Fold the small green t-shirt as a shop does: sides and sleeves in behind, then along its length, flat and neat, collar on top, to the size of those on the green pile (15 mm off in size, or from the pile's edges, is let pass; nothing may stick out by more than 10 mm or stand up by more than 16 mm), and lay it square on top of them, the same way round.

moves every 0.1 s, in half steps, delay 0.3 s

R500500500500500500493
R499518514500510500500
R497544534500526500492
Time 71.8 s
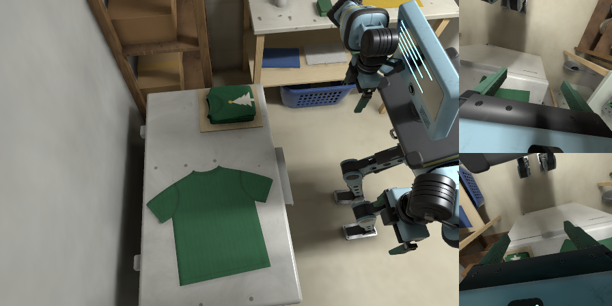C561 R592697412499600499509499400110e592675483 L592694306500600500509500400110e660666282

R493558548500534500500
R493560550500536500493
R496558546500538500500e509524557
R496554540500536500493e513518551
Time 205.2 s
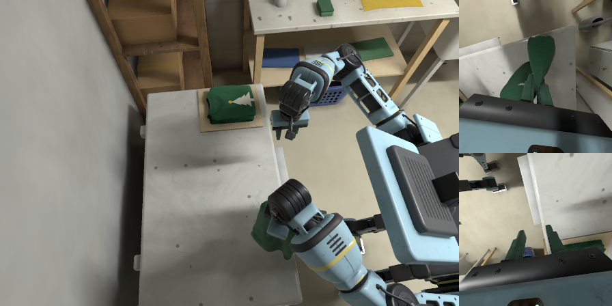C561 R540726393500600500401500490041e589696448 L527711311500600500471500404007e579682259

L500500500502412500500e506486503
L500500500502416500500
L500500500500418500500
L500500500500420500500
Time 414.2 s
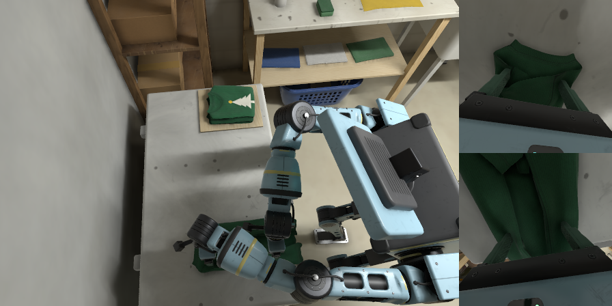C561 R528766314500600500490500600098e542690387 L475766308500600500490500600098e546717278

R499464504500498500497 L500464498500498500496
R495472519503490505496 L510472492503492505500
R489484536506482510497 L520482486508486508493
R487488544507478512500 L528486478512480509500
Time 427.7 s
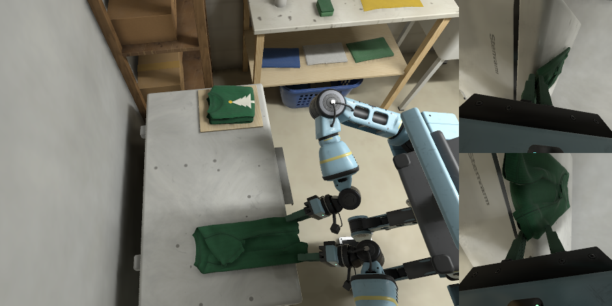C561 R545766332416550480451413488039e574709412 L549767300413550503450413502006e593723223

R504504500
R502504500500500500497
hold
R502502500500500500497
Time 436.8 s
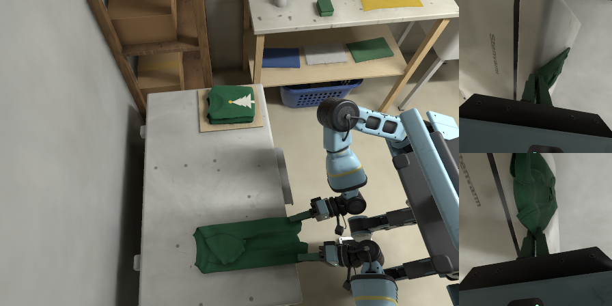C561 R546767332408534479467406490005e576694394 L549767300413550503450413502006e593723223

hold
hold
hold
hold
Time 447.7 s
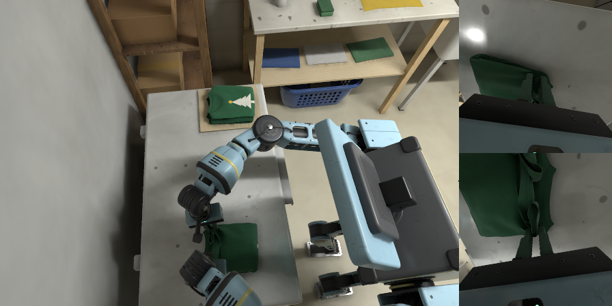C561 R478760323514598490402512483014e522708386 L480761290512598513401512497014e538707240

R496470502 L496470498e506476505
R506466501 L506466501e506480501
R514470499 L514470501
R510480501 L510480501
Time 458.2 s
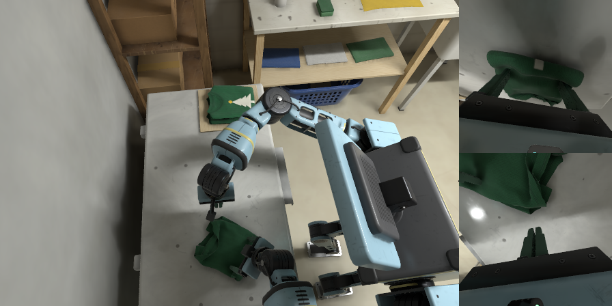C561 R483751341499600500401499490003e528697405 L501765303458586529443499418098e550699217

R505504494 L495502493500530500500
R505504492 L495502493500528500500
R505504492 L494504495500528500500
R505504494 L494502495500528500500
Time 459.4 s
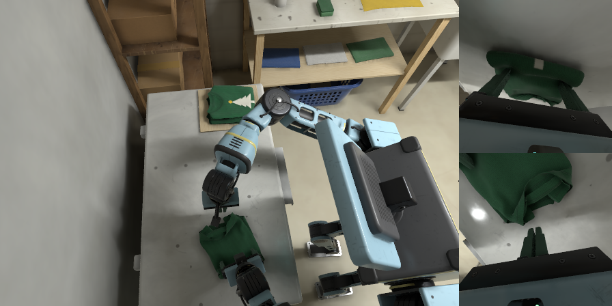C561 R487754337499600500401499490003e527698403 L498765300483586547406500467098e551710211

R507504495 L494504499500524500500
R505504494 L494504499500520500500
L496502500500512500500
hold
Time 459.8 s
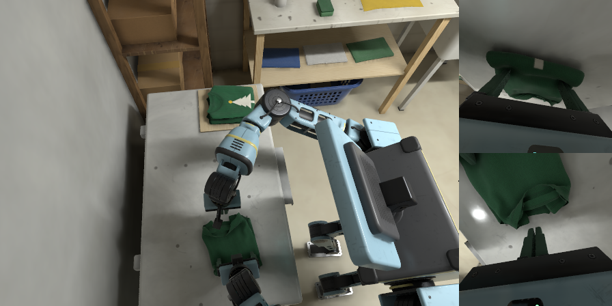C561 R488754336499600500401499490003e527698403 L497765300491586550402500482098e549713211

hold
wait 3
R500506496
R501514490
R501518488
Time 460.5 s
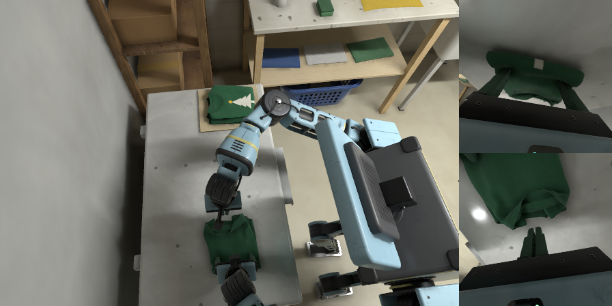C561 R488755335499600500401499490003e527698403 L496765300495586550401500489098e548714213

R501520490
R501522490
R501522490
R503522492
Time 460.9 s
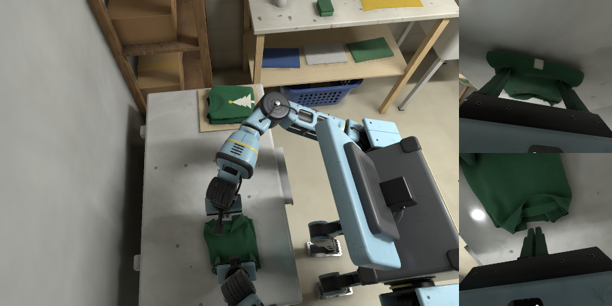C561 R489758333499600500401499490003e526699401 L496765300495586550401500489098e548714213

R503522492
R501520494e497504492
R500518496e499500494 Le500492502
R500514498
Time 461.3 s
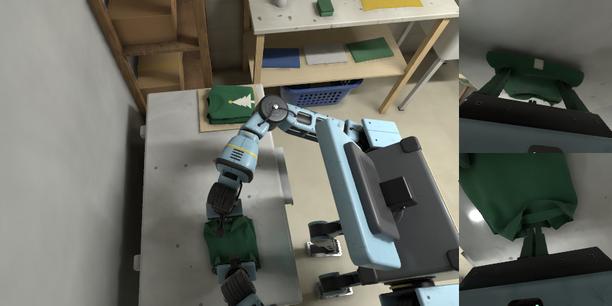C561 R489763331500600500400500490003e525701400 L497765300495586550401500489098e548714213

R500512498
R500512498
R500510500
R500506500
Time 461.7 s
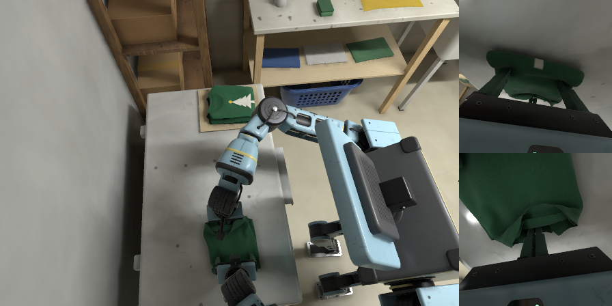C561 R489766330499600500401499490003e525702399 L497765300495586550401500489098e548713213

R500506500
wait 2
L500502498
L500502496
L501502494498502500500
L501502494
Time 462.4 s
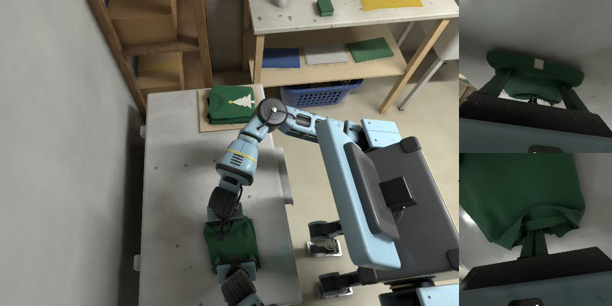C561 R489768330499600499401499490003e525703399 L497765300495586550401500489098e548713213

L501502494500502500500
L501502494
L501504492500502500500
L501504492
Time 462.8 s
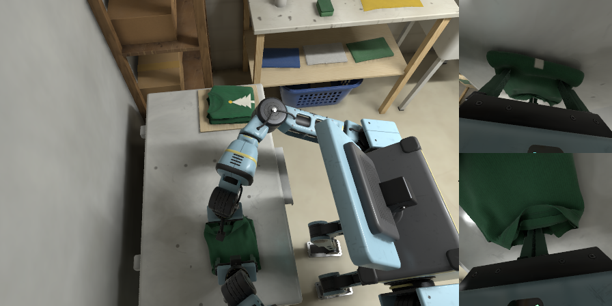C561 R489768330499600499401499490003e525703399 L497765299495587550400500490098e549713212

L499502492
L499502494498502500500
L500502496
L500502498
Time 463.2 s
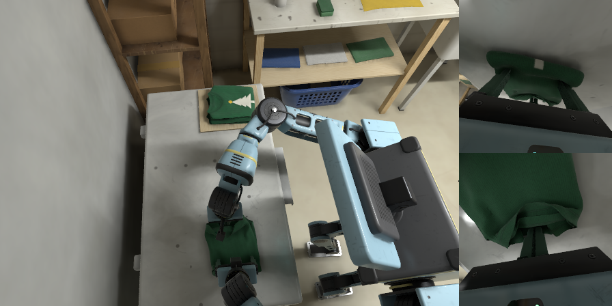C561 R489768330499600499401499490003e525703399 L497765298495586550400500491098e549714211

hold
hold
hold
hold
hold
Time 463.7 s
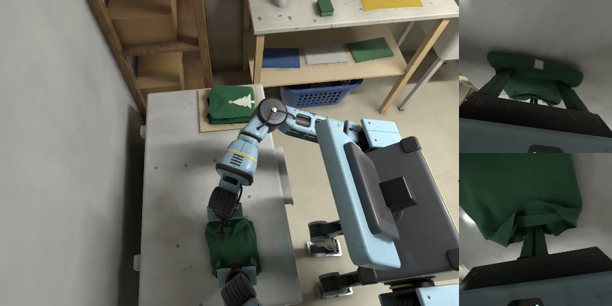C561 R489768330499600499401499490003e525703399 L497765297496587550400500492098e550714211

L498500498
L498498498
L500498498
L500498498
L500498496
L500500496500502500500
L500500496
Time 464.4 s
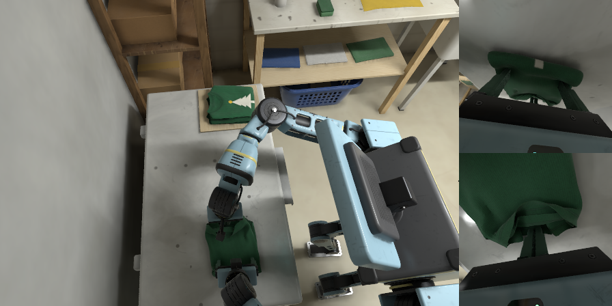C561 R489768330499600499401499490003e525703399 L497764297496587550400500492098e550714211

L498502496
L498500496
L500500496
hold
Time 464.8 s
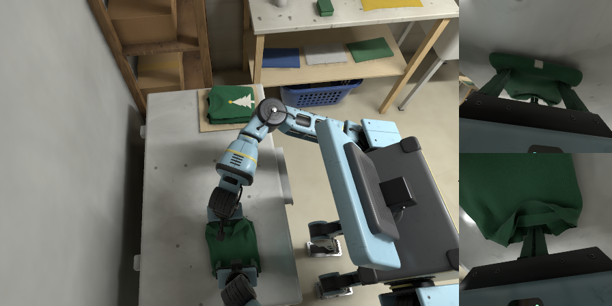C561 R489768330499600499401499490003e525703399 L498764296496587550400500493098e550714210

hold
L498502500
hold
R500504500 L500500500
R500494502 L500494502502500500500
R500482502498500500500 L500488504504500500500
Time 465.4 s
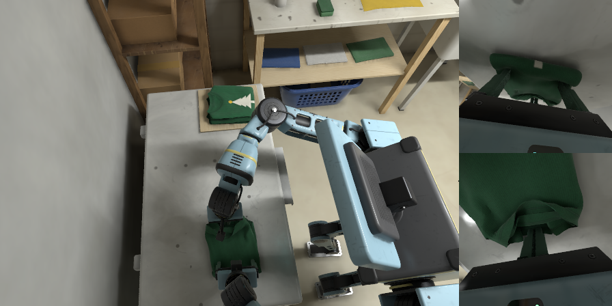C561 R489768330499600499401499490003e525703399 L498764295496587550400500493098e550714210

R500474502494500499500 L500486504506500501500
R500472500 L499488506506500501500
R500474500496500500500 L499492508506500501500
R500478498494500499500 L499496510506500501500
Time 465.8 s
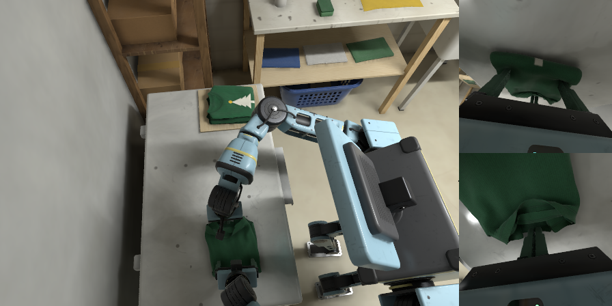C561 R489765330499600498401499490003e525702400 L497762296496586552400500493098e550714210

R501480494492500499500 L499498510508500501500
R501480490488500499500 L499498512508500501500
R500482482486500499500 L499498512508500501500
R501484474486500499500 L499496514508500501500
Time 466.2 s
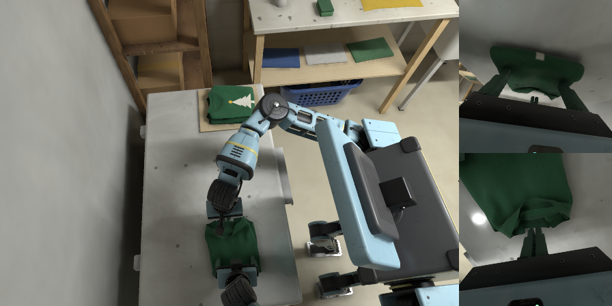C561 R489760330500600494401499490003e526701402 L497761298496583556400499493098e551715209

R503488472486500499500 L499498512508500501500
R503492470488500499500 L499500510508502499500
R501496470490500499500 L499500510508500499500
R501500468494500499500 L499502510
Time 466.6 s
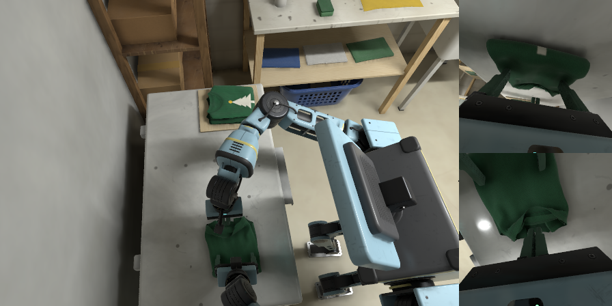C561 R490756326501599484401499490003e526701403 L497760300495579561400499493098e550717209

R504502466496500500500 L499506508e498498504
R504504466494500499500 L499512508e498498504
R503504470 L499514506
R503506476496500500500 L499516506
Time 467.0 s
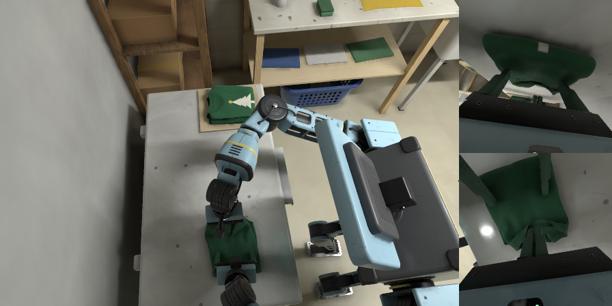C561 R490755319502597478401499490003e525702401 L497760303495577564400500493098e550719209

R502508480 L500512504
R501514486 L500510504
R501520492e499502494 L502508502
R500524496 L500508500
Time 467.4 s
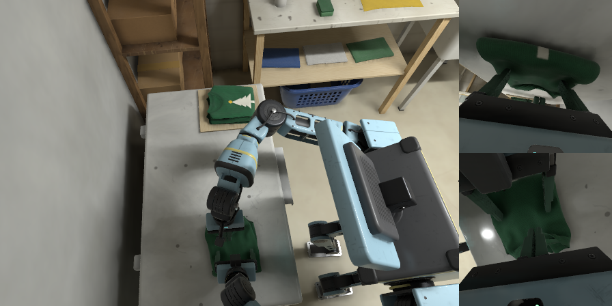C561 R491756313502597474401500490003e524703397 L497763304495577564400500493098e549719210

R500524496 L500506500
R500522498
R498518500
R498514502
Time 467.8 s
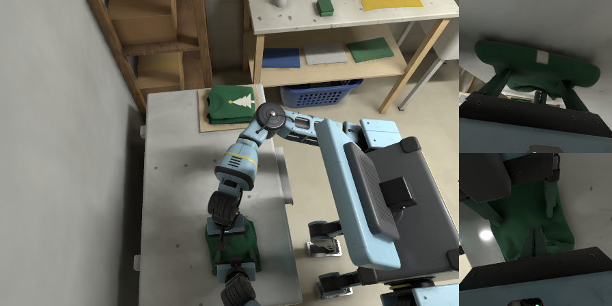C561 R491760311502597474401499490003e524705395 L497764304495577564400499493098e549720210

R500510502
R500506500
hold
hold
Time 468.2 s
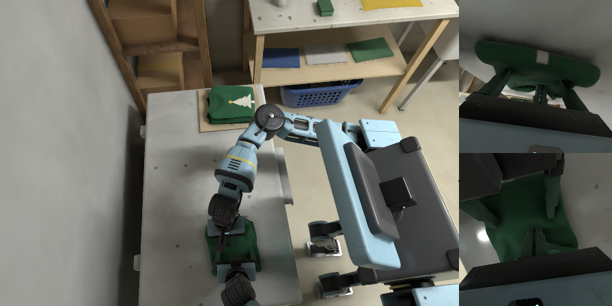C561 R491764311502597474401499490003e523707395 L497764304495577564400499493098e549720210

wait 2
R499500506
R499500512
R496500516
R498500516504500500500
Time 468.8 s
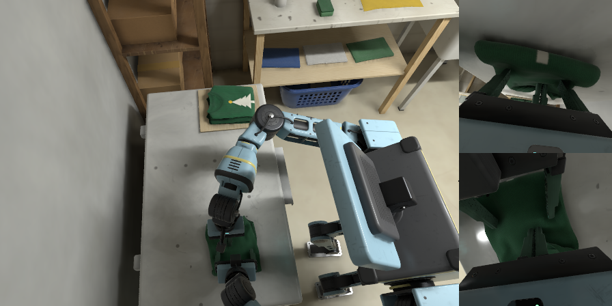C561 R491764311502597474401499490003e523707395 L497764304495577564400499493098e549720210

R498500516508500501500
R499500514508500501500
R498500516508500501500
R500502516510500501511
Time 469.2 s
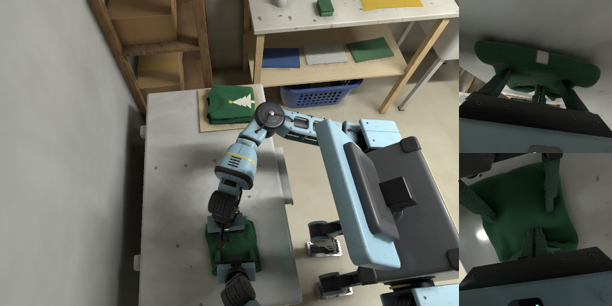C561 R491764314502597476401499490003e523707397 L497764304495577564400499493098e549720210

R500502516508500501500
R500502516506500501514
R500502516504500500500
R500502516504500498510 L500504502500502500500
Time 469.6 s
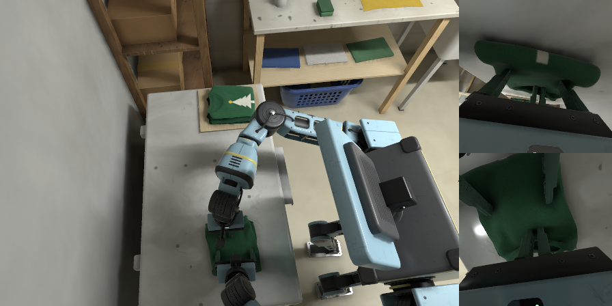C561 R491765318501598483401499490014e524705397 L497764304495577564400499493098e549720210

R500500516504500498500
R499500514504500500500
R499502510
hold
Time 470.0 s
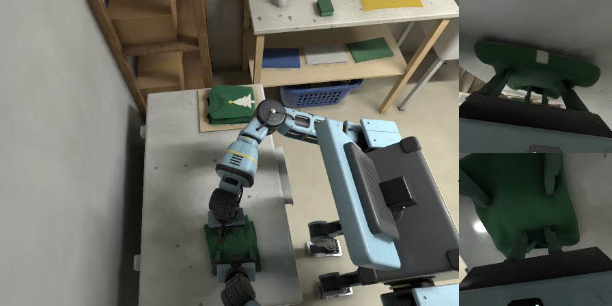C561 R491765321501599486401500490034e524705398 L497764304495577564400499494098e549720210

R500500500
hold
R500500500502500500514
R501500506
R505502513504500500528
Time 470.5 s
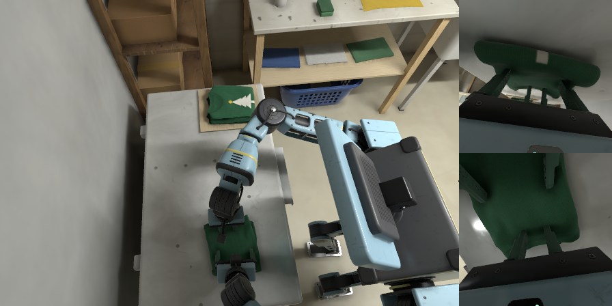C561 R491765323501599487401500490034e524704399 L497764304495576564400499494098e549720210

R504502517504500500500
R504502515504500500514
R504502515504500500500
R504504515506500501514
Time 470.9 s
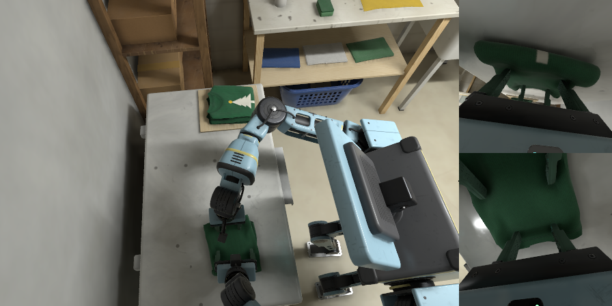C561 R492765325501599490401499490062e525704400 L497764304495576564400499494098e549720210

R504504515e504490504
R505502513504500500513
R505502511506500501500
R505502509506500499504
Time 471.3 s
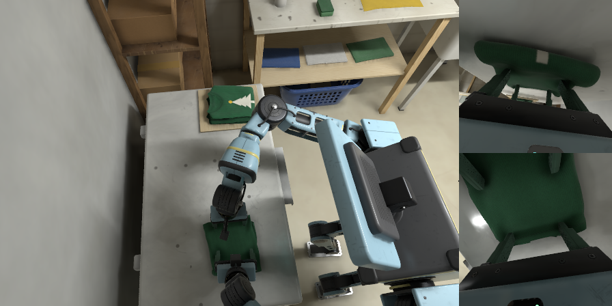C561 R493766328500600493401499490089e525703402 L497764304495576564400499494098e549720210

R505502507504500498500
R504502504504500500500
R502494504504500500500
R500484504504500500500
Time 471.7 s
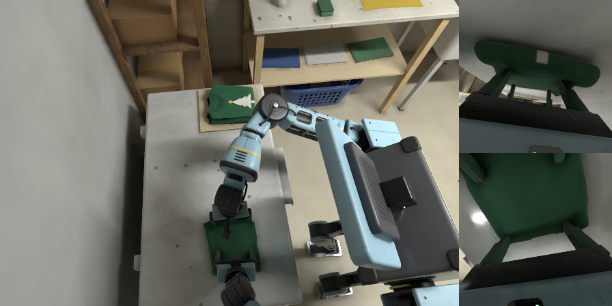C561 R494766330500600497401500490106e526702402 L497764304495576564400499494098e549720210

R497472508
R497464514502500500500
R494460521
R493462523
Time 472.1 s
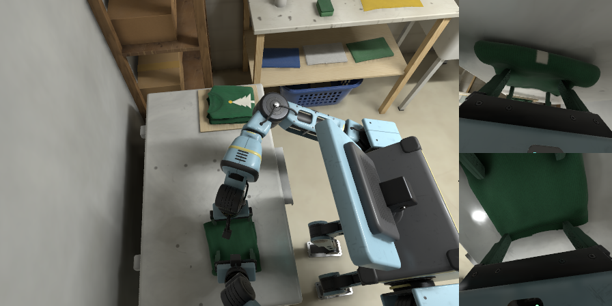C561 R494763331500600499401500490106e526700402 L497764304495576564400499494098e549720210

R496476516
hold
R500500500
hold
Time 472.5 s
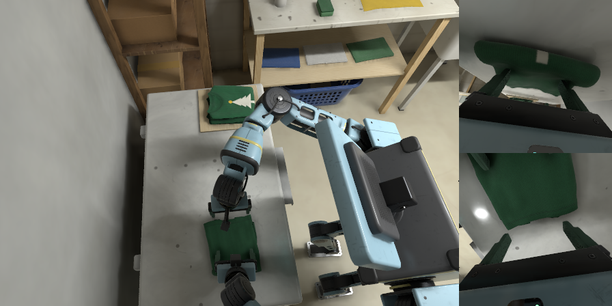C561 R493755335499600500401499490106e528697404 L497764304495576564400499494098e549720210

R498500502500500500494
R497496510500500504500 L502504502496508500500
R496490518499500506492 L502504502492516499500
R494488521499500508500 L502506504490520499500
R494488521499500508494 L502506504490522499500
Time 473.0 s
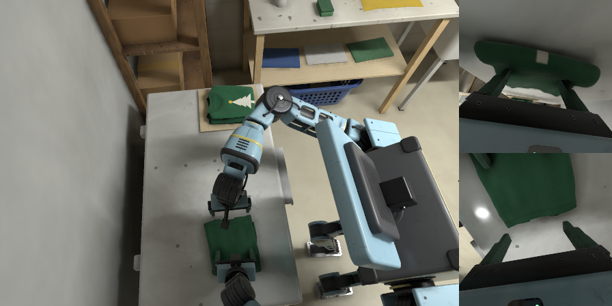C561 R493755336499600500401499490101e528697405 L497764304495576564400499494098e549720210

R494488521499500508500 L502504504490524501500
R493490523499500508494 L502504502490524501500
R494492521499500510500 L502506504488526501500
R494492519499500510494e514490522 L502506504488528503500e482488534
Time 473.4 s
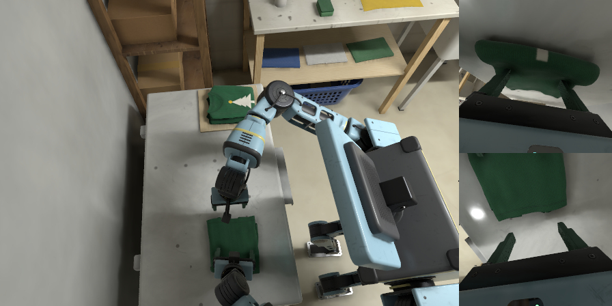C561 R492752340494600499401494490087e530695410 L497764305504580560400499508098e546720215

R494494517499500510500e514490522 L502504504488528503500
R496496516499500512493 L502504502488528503500
R494496515499500514500 L502506504487528505500
R494496515499500514494 L502506504487530505500
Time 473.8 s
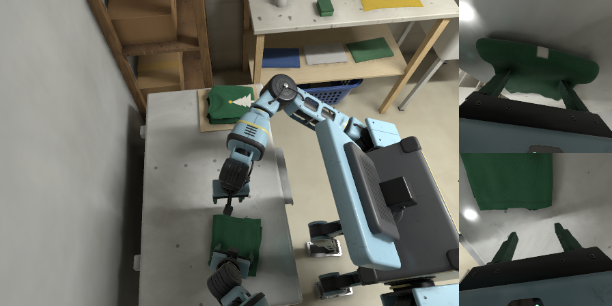C561 R491750345487599499401486490075e533694415 L497765306513585551404499527098e543719221

R496496516499500512500 L502506504487530507500
R494498515499500512493e510508523 L502506504489530507500
R495498513499500514500e508510521 L502506502489532507500
R495498513499500514494 L502506502489532507500
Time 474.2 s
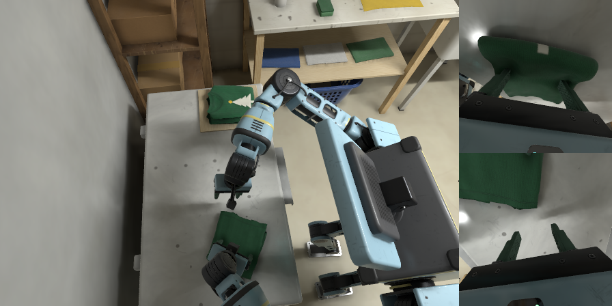C561 R490749348477597497403476490062e536693420 L497765306521589540411499546098e540717229

R495498512499500514500 L504504502489532509500
R495498512499500512494e506510517 L504506502489532509500
R497498510499500512500e506510517 L508506505489532509500
R497498510499500512493e507506513 L510504503491530511500
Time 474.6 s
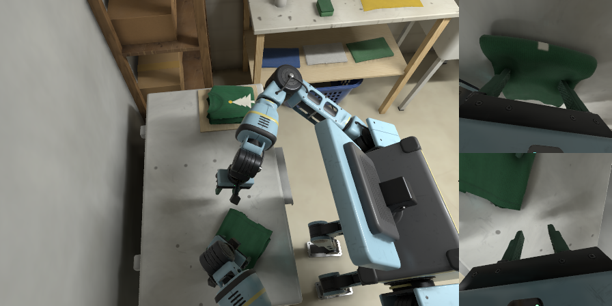C561 R489748352467594496406467490049e538694425 L498765307523593528424499565098e537715236

R497498508499500512500 L514504503493530511500
R495498506499500512494 L516506504493532511500e501486506
R498500504499500510500 L517506506493532509500
R498500504499500508500e501510508 L518504504493530509500
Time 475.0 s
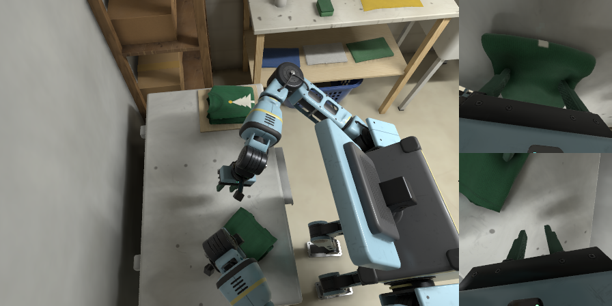C561 R488748354458591495410458491036e539696429 L499765308521596516442499581098e537713240

R498500504499500506500e499512506 L518504504495528512500
L520506504497528512500
L522504502497526510500
L522504502497526510500
